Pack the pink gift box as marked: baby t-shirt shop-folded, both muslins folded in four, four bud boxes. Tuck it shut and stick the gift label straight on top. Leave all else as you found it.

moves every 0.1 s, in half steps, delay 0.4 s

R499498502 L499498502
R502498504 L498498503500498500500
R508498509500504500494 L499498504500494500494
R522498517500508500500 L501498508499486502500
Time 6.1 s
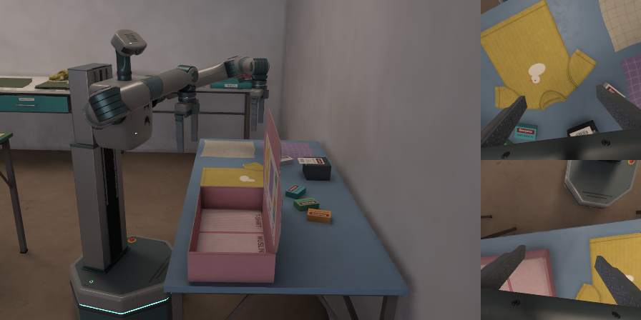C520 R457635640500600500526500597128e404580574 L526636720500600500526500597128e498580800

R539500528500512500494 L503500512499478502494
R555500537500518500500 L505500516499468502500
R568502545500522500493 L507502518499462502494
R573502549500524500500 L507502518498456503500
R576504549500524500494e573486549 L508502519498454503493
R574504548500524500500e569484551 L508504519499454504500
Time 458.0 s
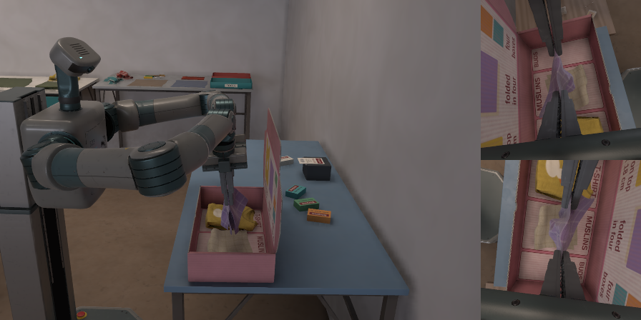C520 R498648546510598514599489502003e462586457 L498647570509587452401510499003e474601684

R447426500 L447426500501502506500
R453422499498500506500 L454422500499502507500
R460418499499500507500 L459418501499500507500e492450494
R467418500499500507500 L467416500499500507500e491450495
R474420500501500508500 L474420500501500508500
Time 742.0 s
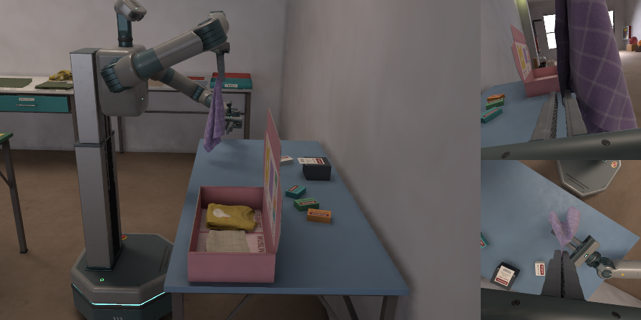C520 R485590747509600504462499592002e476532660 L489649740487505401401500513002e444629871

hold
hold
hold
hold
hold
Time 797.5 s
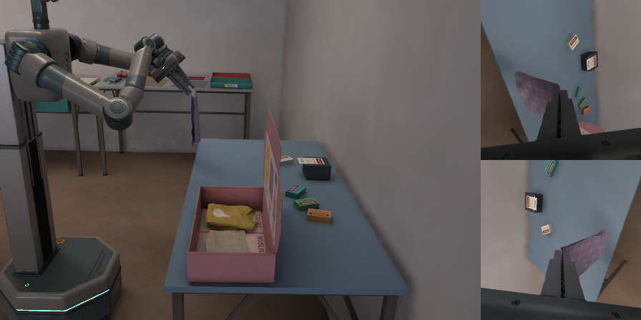C520 R451600719566573518426567500002e390606645 L450600748566573482574433500002e388588834

hold
R490496500500500503500e502490497 L490496500500500503500
R480496497499500507500e506482492 L480496497501500506500
R459494494499500514500e511468486 L461494495502500514500
R439494491498500522500e514454478 L441492492501500521500
R420492489499500527500e515442474 L422490490501500528500e513460493
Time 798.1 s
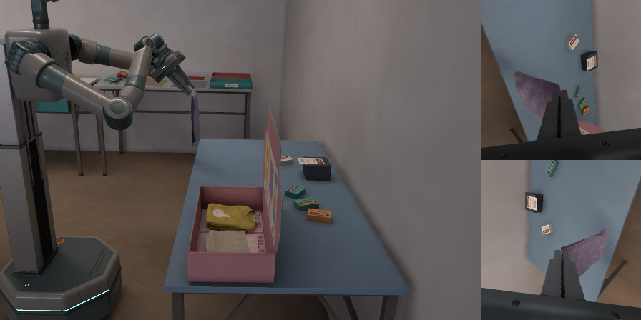C520 R451600719566573518426567500002e390605645 L450600748566573482574433500002e388587834

R407492486500500533500e516434469 L407492486500500533500e513436500
R398492484499500537500e515432468 L398492484500500536500e514416508
R394492484498502539500e513430467 L395492485502500537500e514410508
R392492482499500537500e509434466 L393492485502500537500e508408509
R391492481499500534500e503434460 L391492484501500534500e507410508
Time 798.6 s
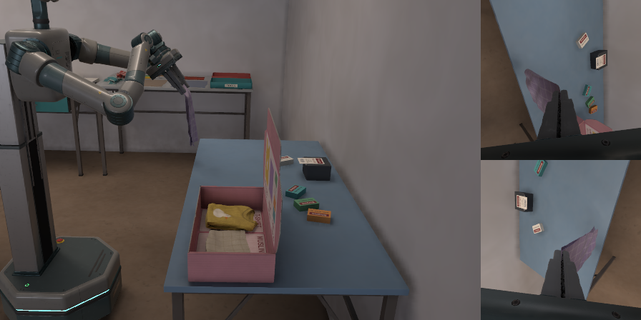C520 R442599718558579517419559500002e392599642 L442599747558579483581441500002e389585833

R391492481500500533500e500434454 L389492483500500533500e502420504
R391492481501500531500e496430454 L391492481500500530500e505446494
R398492482501500528500e494436452 L398494482501500528500e508470486
R409494483500500526500e492440458 L409494483500500526500e509486485
R430496486500500520500e491452465 L431496487500500520500e503488487
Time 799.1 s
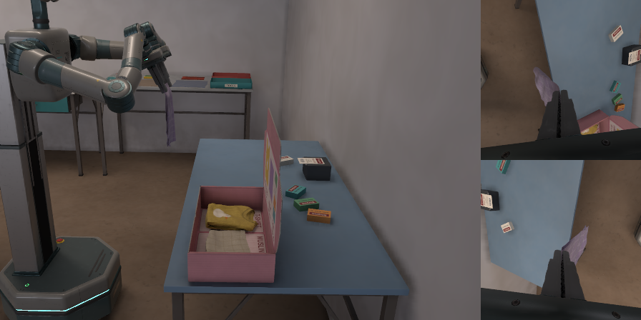C520 R422598715538591517408538500002e395585635 L422598744538591483592462500002e392567834

R452496490501500516500e492466474 L452496490499500514500e502484494
R471498495e495482484
hold
L493498499
hold
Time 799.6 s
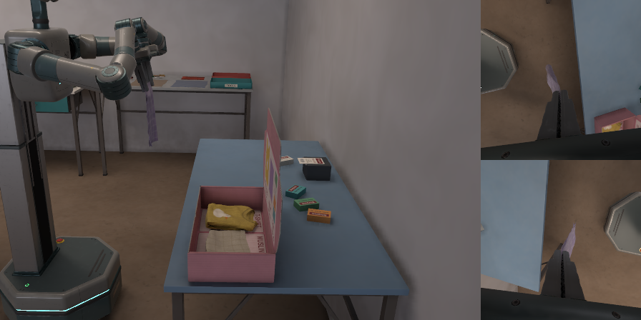C520 R402597711521596517402521500002e394572626 L402597740520596483598479500002e393558832

L497498500
hold
hold
B501497500
B504492500
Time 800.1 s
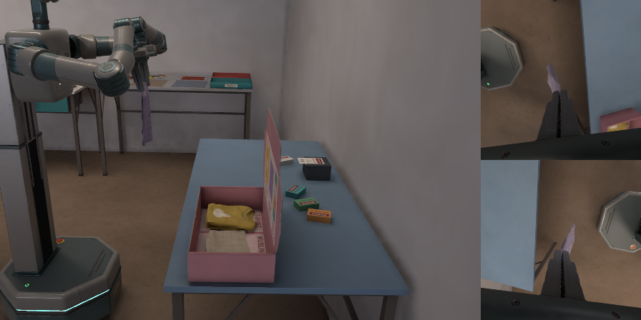C520 R399597710517597517401517500002e393569624 L399597740517597483599483500002e393557832

R498498499 B507486500
B510480499
B512475499
B515469499
B517464499
